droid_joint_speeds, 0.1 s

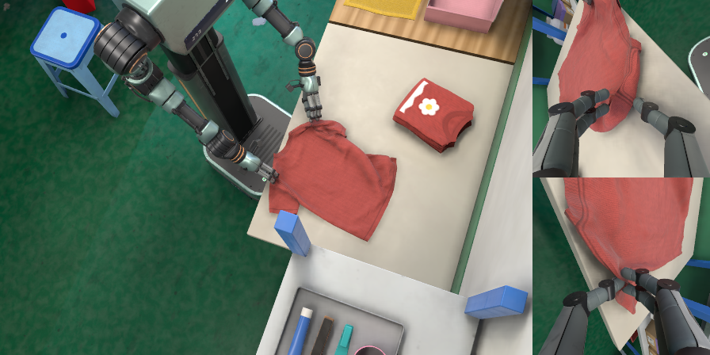R joints -27 -5 85 23 -17 -31, 352 -173 40, 66 14 -74, 74 9 67, 0, tips 0 -4 142, 12 7 144, -12 7 145. L joints -25 -3 81 57 -39 -70, 319 87 43, 47 -55 -69, -71 23 -67, 33, tips 0 25 146, 12 -24 147, -12 -24 147. Torso joints 938. Base. Camera 873 -413 1695, -31 13 -94, 76 63 -16

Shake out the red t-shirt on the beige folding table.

[0.00, 0.00, 0.00, 0.00, 0.00, 0.00, 1.00, 0.000, 0.000, 0.000, 0.000, 0.000, 0.000, 0.000, 0.000, 0.000, -0.07, 0.07, 0.08, 0.07, -0.01, -0.01, 0.73, 0.000, 0.000, 0.000, 0.000, 0.000, 0.000, 0.000, 0.000, 0.000, 0.000, 0.000, 0.000, 0.00]
